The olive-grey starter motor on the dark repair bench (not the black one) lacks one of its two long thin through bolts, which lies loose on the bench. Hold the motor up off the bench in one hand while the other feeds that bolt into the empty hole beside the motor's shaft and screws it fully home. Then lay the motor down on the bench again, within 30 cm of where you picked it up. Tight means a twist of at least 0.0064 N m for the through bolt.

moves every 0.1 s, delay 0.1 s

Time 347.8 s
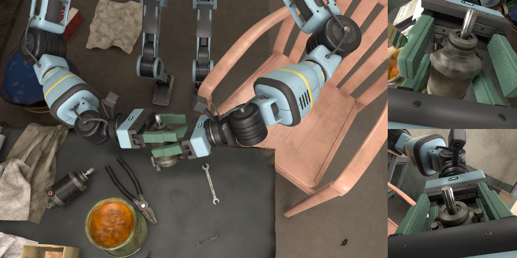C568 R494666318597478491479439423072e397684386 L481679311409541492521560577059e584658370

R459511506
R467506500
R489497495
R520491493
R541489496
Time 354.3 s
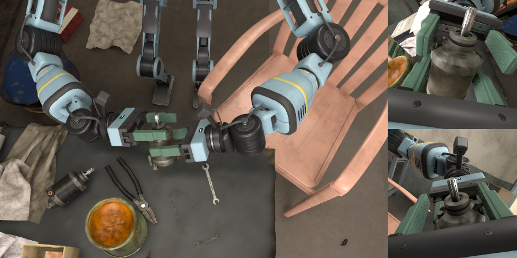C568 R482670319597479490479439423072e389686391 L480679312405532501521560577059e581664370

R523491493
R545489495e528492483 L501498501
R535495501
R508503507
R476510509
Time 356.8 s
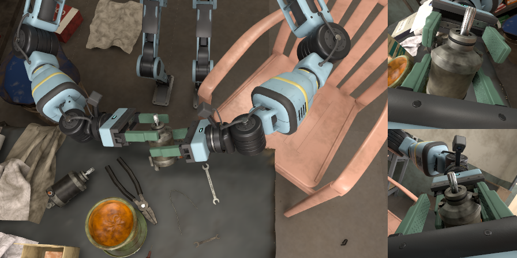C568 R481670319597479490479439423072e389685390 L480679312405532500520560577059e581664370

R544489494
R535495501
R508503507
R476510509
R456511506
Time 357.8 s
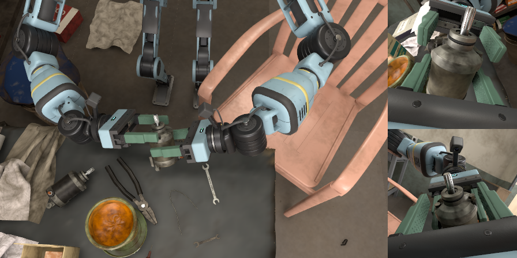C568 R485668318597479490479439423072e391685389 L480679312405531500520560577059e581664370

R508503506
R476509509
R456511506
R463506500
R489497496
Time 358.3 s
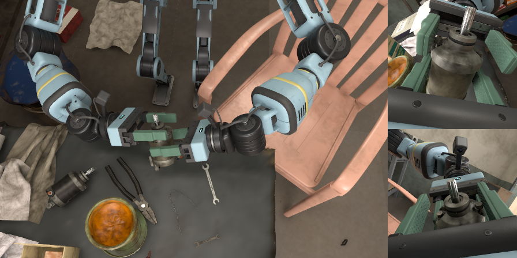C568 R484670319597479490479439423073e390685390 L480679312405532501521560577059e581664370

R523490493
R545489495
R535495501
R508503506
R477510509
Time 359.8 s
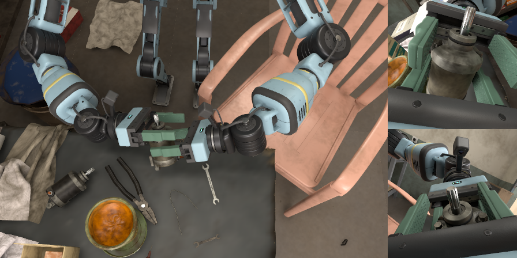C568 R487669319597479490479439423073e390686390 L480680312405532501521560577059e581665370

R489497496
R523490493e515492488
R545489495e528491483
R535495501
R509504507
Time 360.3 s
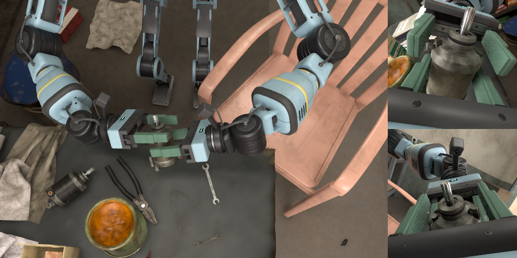C568 R491667317597479490479439423072e395684386 L480679312405531501520560577059e581664370

R476510509
R456510506
R463506500
R489497495
R523490493
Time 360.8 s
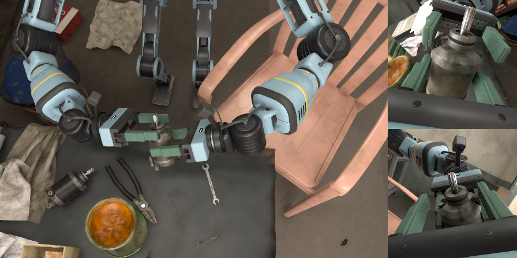C568 R481670319597479490479439423072e388686391 L480679312405532500520560577059e581664370

R545488495
R535495501
R509503506
R477510509
R456511506e469504515
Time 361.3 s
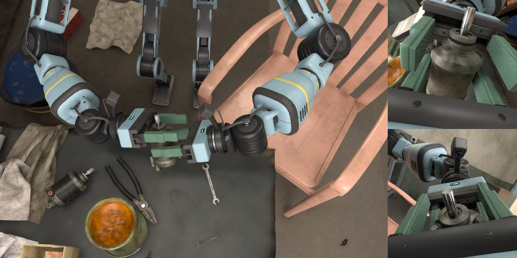C568 R493667318597479490479439423073e396685387 L480679312405531501520560577059e581664370

R463506500
R484498495
R496496495
hold
hold
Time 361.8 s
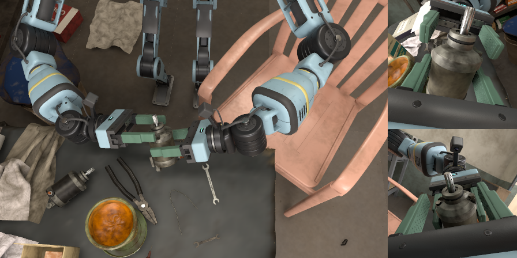C568 R481669318597479490479439423072e388685390 L480679312405531501520560577059e581665370

hold
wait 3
L501497501
hold
L501498500
hold
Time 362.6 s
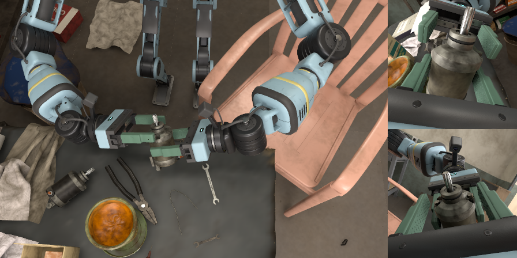C568 R481669318597479490479439423072e388685390 L480679312405531501520560577059e581664370

hold
R526494498 L499498501501503504500
R548490497 L498497501502506507500
R538496501 L499498501501504506500
R506506506
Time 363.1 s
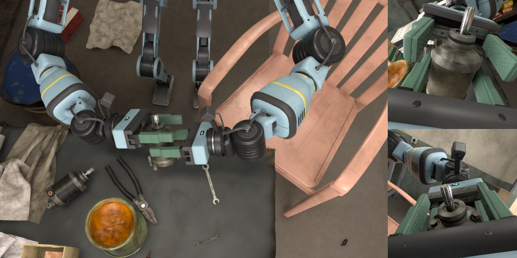C568 R494667317597479490479439423072e396684386 L480679312403525506521560577059e578667370

R474511509
R455511506 L498497500
R464506501
R489497496e494493498
R524490494
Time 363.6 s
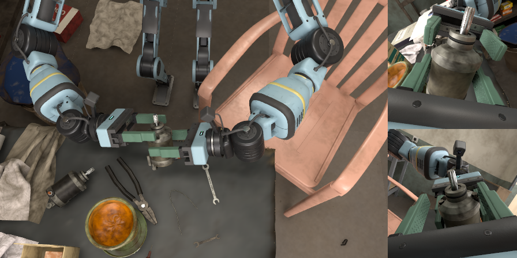C568 R481670319597479490479439423072e388685390 L479679312403525506520560577059e578668370

R547488495 L501498501
R536496501 L501499501
R507504506500500500500
R475511508
R455511506 L499497500
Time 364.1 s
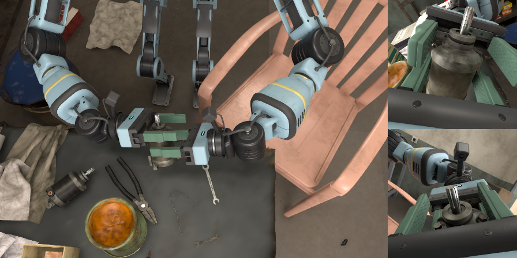C568 R490669319597479490479439423073e393685388 L479679312404525506521560577059e578668370

R463506501
R488496496
R524490494
R548488495
R536495500
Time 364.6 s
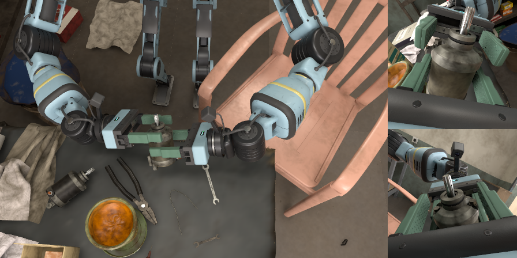C568 R491667317597479490479439423072e395684387 L479679312403525506520560577059e578668370

R507504506e499501501 L501498500
R474511509
R454512506 L498497500
R463506501
R489497496
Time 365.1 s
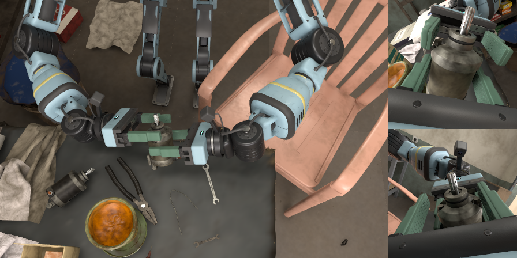C568 R481670319597479490479439423072e388686391 L479679312403525506521560577059e578668370

R524490494
R547488495 L502499501
R536495500
R507505506
R474511508 L497498500
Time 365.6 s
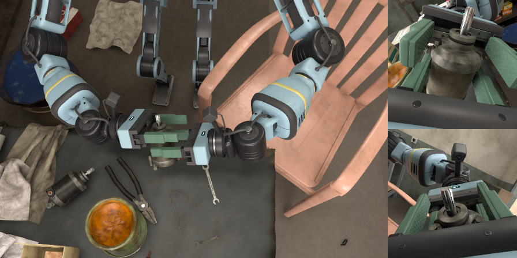C568 R493668318597479490479439423073e396685387 L480679312403525506521560577059e579668370

R454511506e468503515
R463506501 L501496498
R489497497
R524489494
R547488494 L501499501
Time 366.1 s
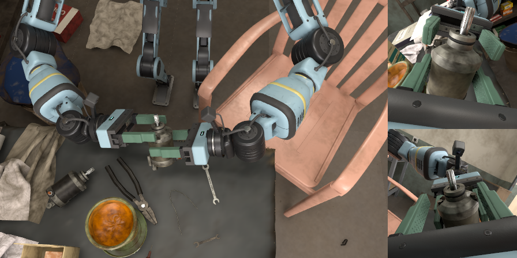C568 R482669318597479490479439423072e388685390 L479679312403525506520560577059e578668370

R536496500
R506505506
R474511509 Le500496498
R455511506 L498497500
R464505501
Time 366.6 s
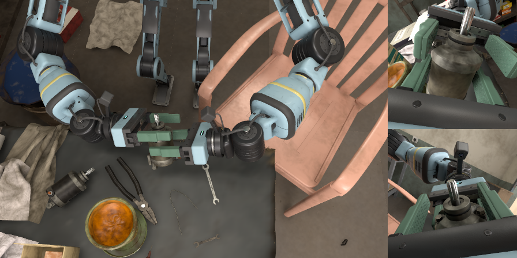C568 R487669319597479490479439423073e393685388 L479679312404526506521560577059e579667370

R488497497
R523490494
R547488495 L501499500
R536495500
R507505506e499501501
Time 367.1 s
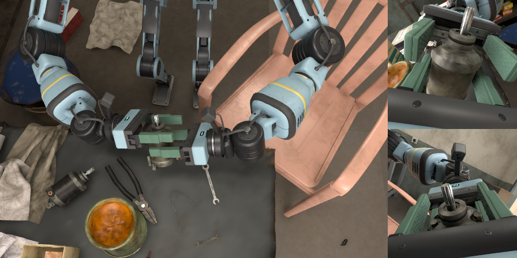C568 R493667317597479490479439423072e395684387 L479679312403525506520560577059e579667370

R474511508
R454512506 L498497501
R463506501
R488497496
R524489493 L502497500
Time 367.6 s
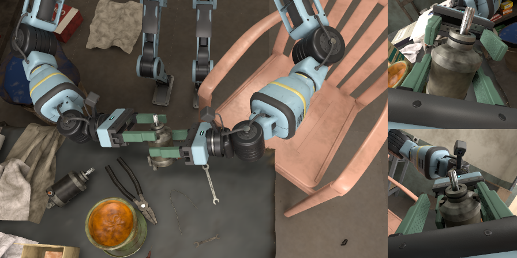C568 R481670319597479490479439423072e388686391 L479679312403525506520560577059e579667370

R547488495
R536495501
R506505506
R474511508
R455511506e469503515 L498498500
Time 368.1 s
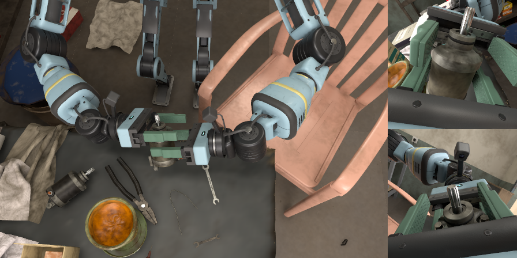C568 R492668319597479490479439423073e396685387 L480679312403525506521560577059e579667370

R464505501e476498509
R484497497e492496501
R496495496e500497498
R499497498500500500500e501499498 L501498501
hold
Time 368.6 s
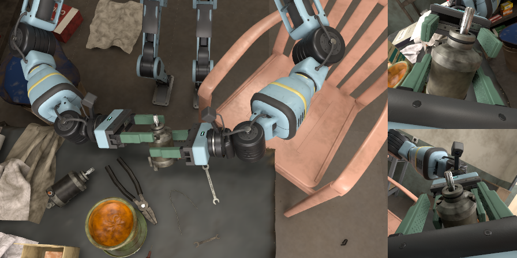C568 R480669318597479490479439423072e388685390 L479679312403525506520560577059e579667370

hold
L500498500
hold
R514496500500499499500
R540490498499498498500
R545491500499498498500
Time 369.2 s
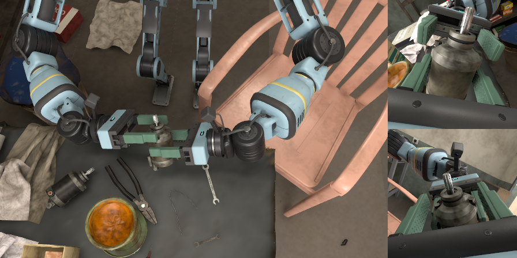C568 R484668318597478491479440423072e389685389 L479679312403525506520560577059e579667370

R523500504
R495507506
R481509506
R472509503
R469509502
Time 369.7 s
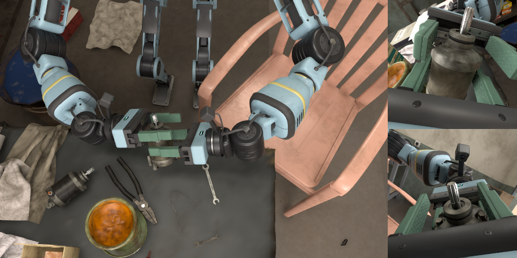C568 R487669319597477493480439423073e393686389 L479679312404526506521560577059e579667370

R474505501
R485499497
R509492495e506492492
R540486494e523490484
R545490498
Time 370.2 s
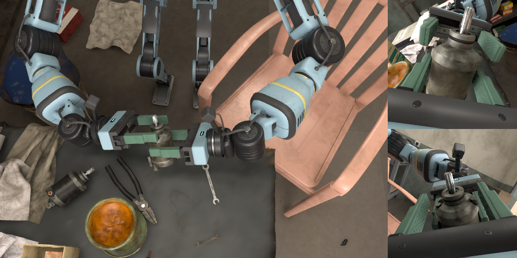C568 R488667317597477493479439423072e394684387 L479679312403525506520560577059e579667370

R523500504
R495507506
R481509507
R472508504
R469509503
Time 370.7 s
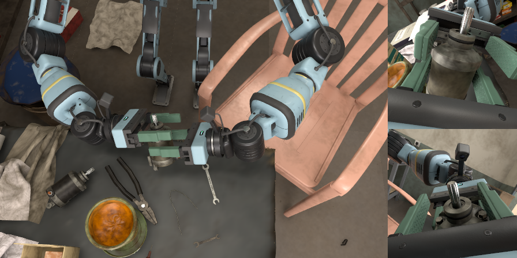C568 R488669319597477493480439423073e395686388 L479679312404526506521560577059e579667370

R474505501
R485498497
R509491494
R540486494
R545490499
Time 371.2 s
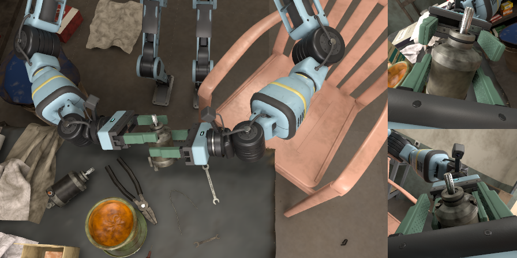C568 R484668318597477492479439423072e391685389 L479679312403525506520560577059e579667370

R523500504
R495508506
R482509506e485503508
R472508503
R469509503
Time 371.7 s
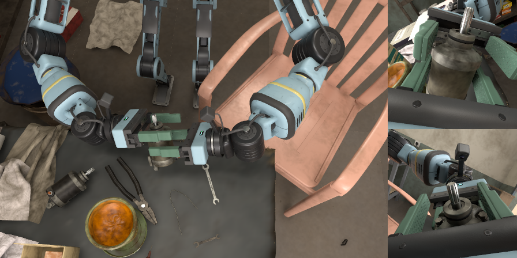C568 R487669319597477493480439423073e393686389 L479679312404525506521560577059e579667370

R474505501
R485498497
R494495496
hold
hold
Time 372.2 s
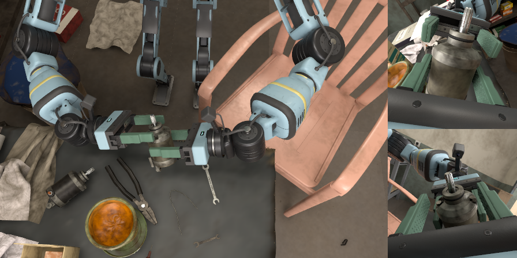C568 R480669318597477492480439423072e389686390 L479679312403525506520560577059e579667370

hold
R513497498500501501500 L499498501501504505500
R525496497501502503500 L497498502502508510500
R520500501
R506506506 L499498500500502503500
R493507506
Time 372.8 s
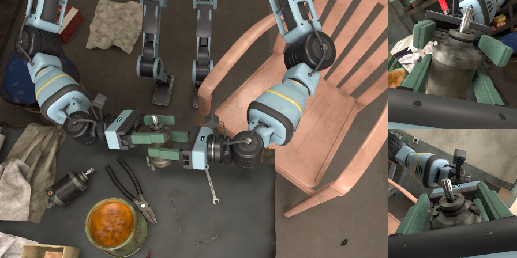C568 R487669318597480490480440423072e392685389 L479679312402516513521560577059e574670369

R486505504
R482505503
R483504502 L502496499
R488499499
R494495496
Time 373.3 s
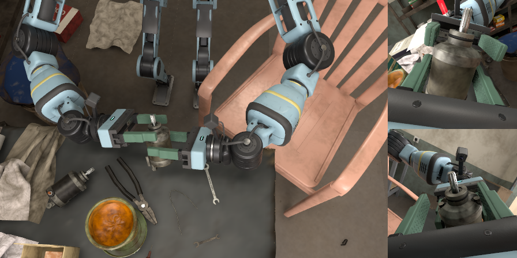C568 R480671319597479491480439423072e388686391 L478679313402517514521560577059e574670369

R497495496
hold
hold
R500499500
hold
R503499501499496501500
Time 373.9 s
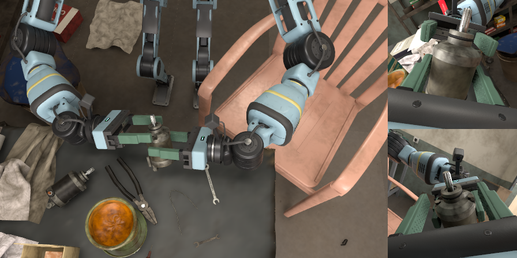C568 R479670318597479490480440423072e388685390 L479679312402516514521560577059e574670369

R506499502498492502500
R507499502498491503500
R506501503498491503500
R504504504
R502506505499499499500
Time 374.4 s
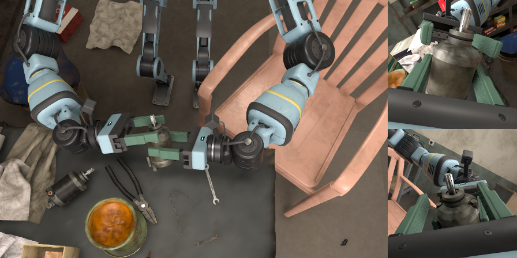C568 R482670319598483505493436423072e393681386 L478679312402516514521560577059e574670369

R501504503501505495500e495512509
R501500500503511491500e494520515
R500500500503514488500
R499499500503514488500
R500499500504514488500
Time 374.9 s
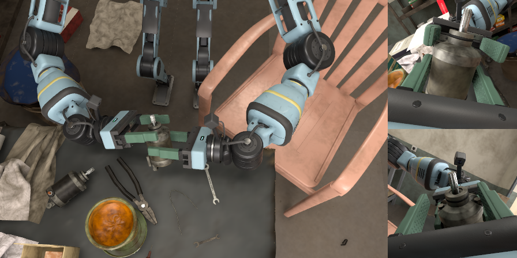C568 R482670319594468486469442425073e392692393 L478679313402517514522561577059e574670369

R500499499504513489500 L501496499501499501500
R499501500502508493500 L501497499
hold
R499502502
hold
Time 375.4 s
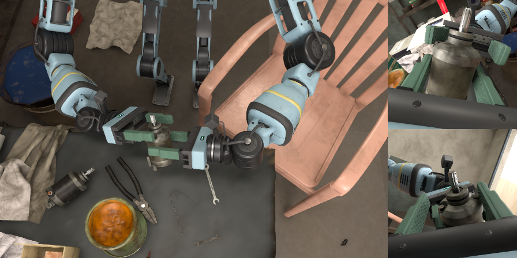C568 R482670319587459474454448428073e395699399 L478679313402516514521560577059e574670369

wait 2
R496498499
R493495497
R493496498499495505500
R495500500498489510500
R495502500497486512500
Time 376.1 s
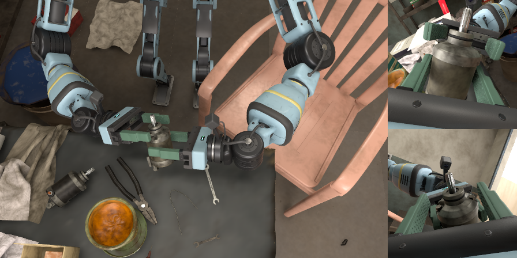C568 R480669318589461477458447427072e393697397 L479679312402516514521560577059e574670369

R495502501497487511500
R497501501498492507500
R499500501
hold
hold
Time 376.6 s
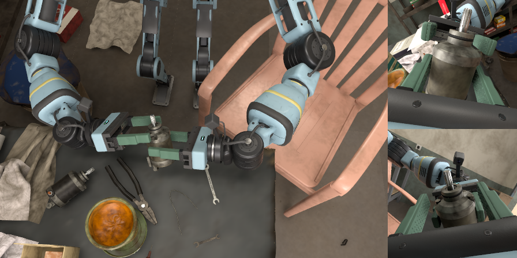C568 R478670318596474494479439423072e390686390 L479679312402516514521560577059e574670369

R494497504
R487494509e484497506
R475488516 L503500499498501498500
R467483522 L508502498497503494500
R464481525 L517506496495505488500
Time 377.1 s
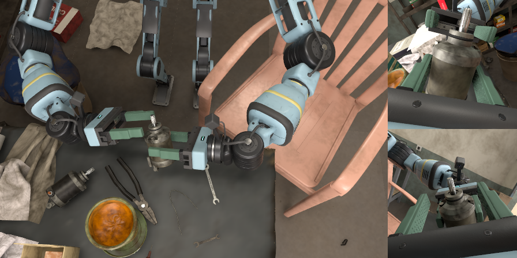C568 R470666323596474494479439423072e379685396 L480679312403519515523561576059e574669368

R466479524 L523509494494507484500
R475484519 L528511492493508482500
R484490512 L529511492492508480500
R493495506 L531511491491509479500
L531511491491509479500
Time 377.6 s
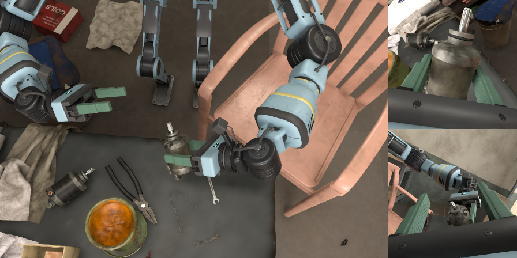C568 R457658333597475494479439423072e368683403 L493685308417551523552556564059e572656364

L531511490491509479500
R500500500 L532511490491509479500
L533510490492509480500
L533510490492509479500
L533509489491509479500
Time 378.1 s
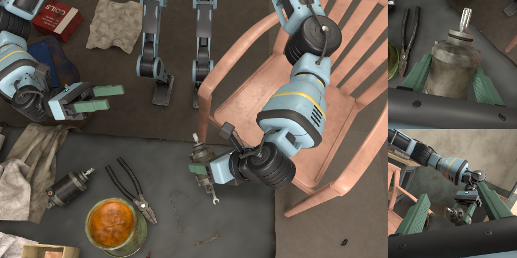C568 R457658333596474494479439423072e368683403 L509691304444579525578541547059e567648361

L533509489491509479500
L533509489492509479500
L532509488492508479500
L528511489492507482500
L523516490494506486500
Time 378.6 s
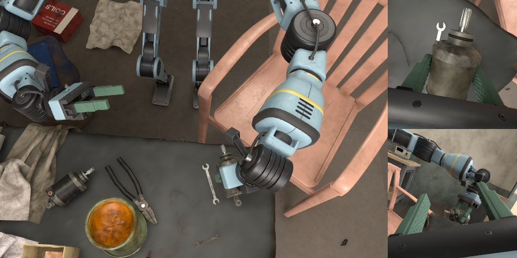C568 R457658333596474494479439423072e368683403 L528698297486598517596509527059e562642360

L515521491496504492500
L506524493498502497500
L502519495
L501511497
L500507499
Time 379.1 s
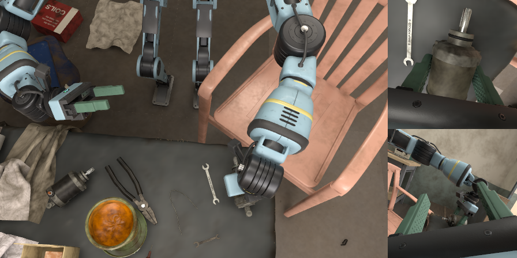C568 R457658333596474494479439423072e368683403 L534709293497599513598500522059e558647359

L500507500
L500504499500500499500
hold
hold
hold
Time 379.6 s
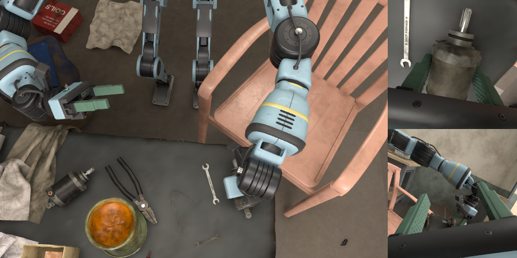C568 R457658333596474494479439423072e368683403 L534711293497599512598500522059e557648359

L500504500500499499525
L500502500500499499527
L501495500
L501484500500500500515
L501472504
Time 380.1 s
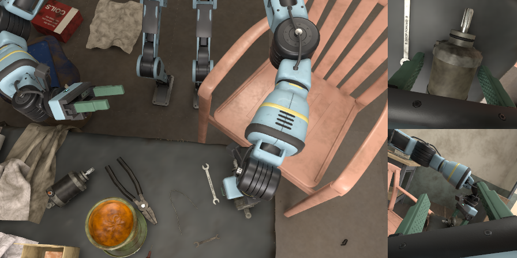C568 R457658333596474494479439423072e368683403 L534710293498599512597499522090e557646359

L502464510e521475503
L503463521e534474507
L503467529e540480512
L503476526
L501485518501500500500
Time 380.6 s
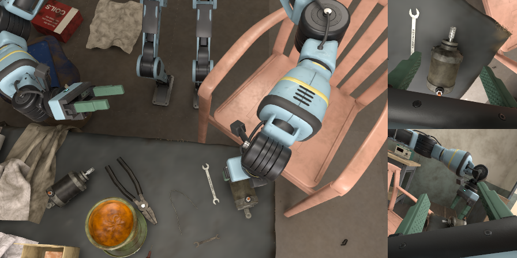C568 R457658333596474494479439423072e368683403 L534694301498599512597500522090e571637362

L500494509
hold
L500500500
hold
hold
L500500500
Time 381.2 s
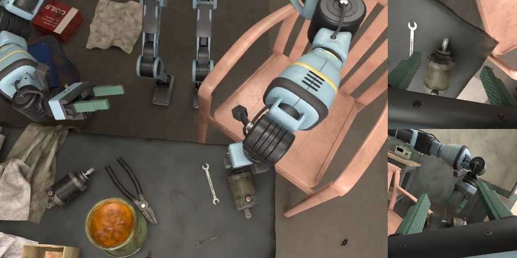C568 R457658333596474494479439423072e368683403 L535690306498599513597499522090e575635364

hold
L499500500
hold
hold
hold
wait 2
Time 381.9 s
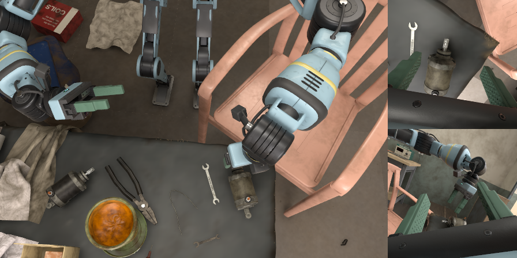C568 R457658333596474494479439423072e368683403 L534690306498599513597499522090e575635364

hold
hold
hold
hold
hold
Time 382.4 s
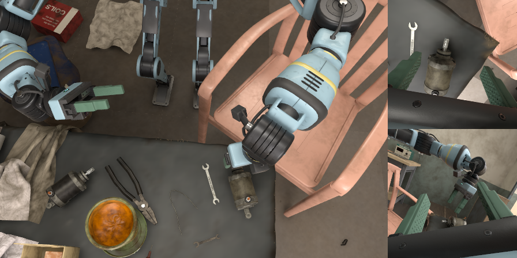C568 R457658333596474494479439423072e368683403 L534690306498599513597499522090e575635364

done
